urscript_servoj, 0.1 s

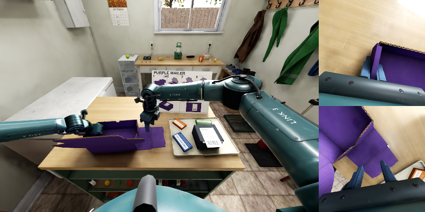R joints 91 10 -105 77 -84 73 5, 495 7 97, 0 6 -100, 87 -49 -3, 45. L joints 93 55 -125 99 -122 41 64, 530 309 28, 46 -1 -89, 0 -100 1, 9. Torso joints 479. Base. Camera 114 -9 538, 78 -7 -63, -9 -100 0
servoj([1.5926, 0.1745, -1.8297, 1.3399, -1.4611, 1.2718, 0.0873]) # right
rq_move(151) # right
servoj([1.6223, 0.9645, -2.1735, 1.7315, -2.1338, 0.7223, 1.1115]) # left
rq_move(234) # left
set_torso([0.479])
set_base([0.000, 0.000, 0.0000])

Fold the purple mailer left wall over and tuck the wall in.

servoj([1.5902, 0.2648, -1.8420, 1.3939, -1.4672, 1.2296, 0.3466]) # right
servoj([1.5736, 0.9912, -2.1251, 1.7220, -2.1643, 0.7190, 1.0896]) # left
rq_move(254) # left
set_base([0.000, 0.000, 0.0004])
